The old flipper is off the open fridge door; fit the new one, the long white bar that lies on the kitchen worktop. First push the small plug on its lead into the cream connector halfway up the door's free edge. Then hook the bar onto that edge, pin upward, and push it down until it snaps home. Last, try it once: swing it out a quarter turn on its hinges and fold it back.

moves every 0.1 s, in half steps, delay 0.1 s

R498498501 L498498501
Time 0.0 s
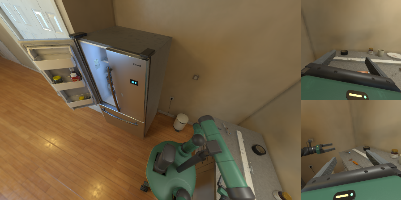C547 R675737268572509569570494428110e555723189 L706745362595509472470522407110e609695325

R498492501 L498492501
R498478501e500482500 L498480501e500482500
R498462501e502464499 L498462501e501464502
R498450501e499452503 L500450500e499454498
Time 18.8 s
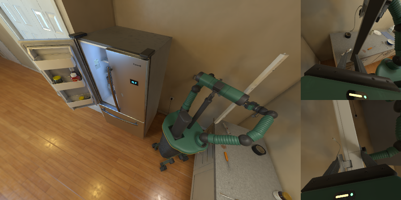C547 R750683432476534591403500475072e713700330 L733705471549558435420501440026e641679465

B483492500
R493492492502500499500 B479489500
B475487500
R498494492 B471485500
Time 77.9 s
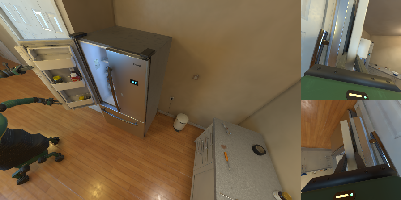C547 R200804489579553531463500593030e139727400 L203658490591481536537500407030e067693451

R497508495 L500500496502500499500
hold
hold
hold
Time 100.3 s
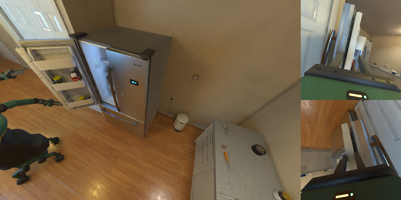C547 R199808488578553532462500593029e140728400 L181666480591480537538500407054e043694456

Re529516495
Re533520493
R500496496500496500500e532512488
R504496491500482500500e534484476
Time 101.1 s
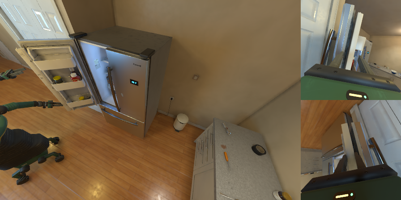C547 R200808486569553549443499582030e152723392 L181666480591480537538500407054e043694456

R513496486498462501500
R514496488499462498500
R514496488499464498500
R515496489497464499500
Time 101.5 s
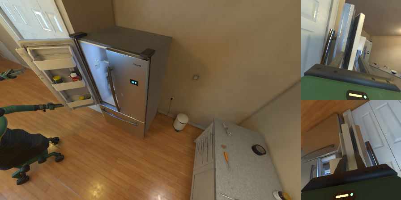C547 R203808483549553569419499559030e163718379 L181666480591480537538500407054e043694456

R515496489497464499500
R516496491499464498500
R514498492499464498500
R515498494500466500500
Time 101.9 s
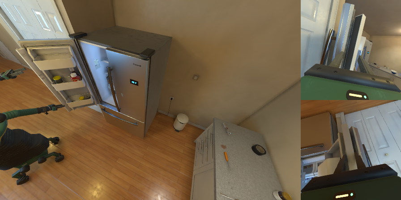C547 R205808482530553579407499536030e173721369 L181666480591480537538500407054e043694456

R515498494500466500500
R515498494499466498500
R516496495499466498500
R515496498500468500500e518566492
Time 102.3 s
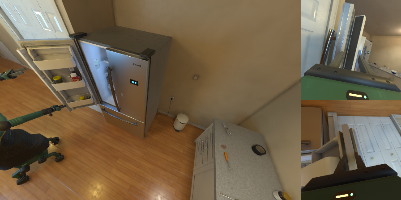C547 R209808481503554584400500504030e185738355 L182666480591480537538500407054e042694456

R513496499502468499500e508560509
R514496501502468499500
R513496502500468500500
R510496501500476500500
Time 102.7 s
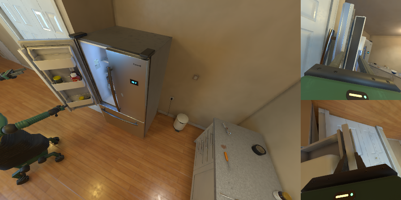C547 R212808481482553583402499479030e186748357 L182666480591480537538500407054e042694456

R506496503500482500500
R505498501500484500500
R500498500500488500500
R495496499
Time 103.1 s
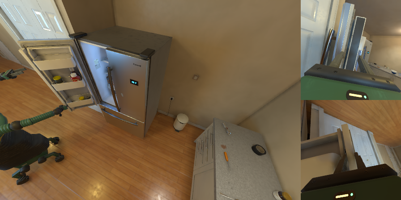C547 R214808481468553578407499463029e177761376 L182666480591480537538500407054e042694456

R493496500499500498500
hold
hold
R495496499502508499500
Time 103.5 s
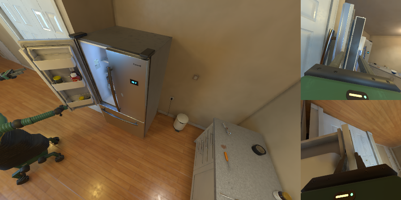C547 R214808481468554578407499463029e175762378 L182666480591480537538500407054e042694456

R492496498502516499500
R492496493500520500500
R491496489500522500500
R488496491500528500500
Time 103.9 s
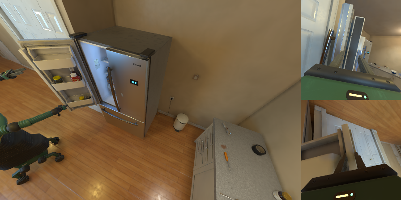C547 R213808482478554581404500474030e183754365 L181666480591480537538500407054e042694456

R485496490500534500500
R483496491500536500500
R484496493500536500500
R483496494500536500500
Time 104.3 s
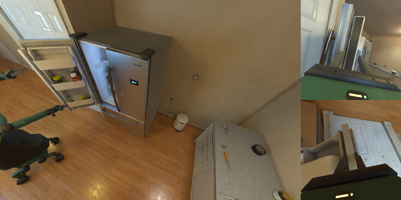C547 R210808481500553585400500500030e186742356 L182666480591480537538500407054e043694456

R482496497500536500500
R482496497500536500500
R483496498500536500500
R482496501500536500500
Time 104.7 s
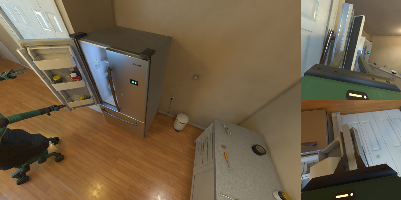C547 R207808482526553580405500532030e177724365 L182666480591480537538500407054e043694456

R483496503500536500500e443464561
R484496505500536500500e444476558
R487496505500536500500e445486557
R490496506500536500500e449496555
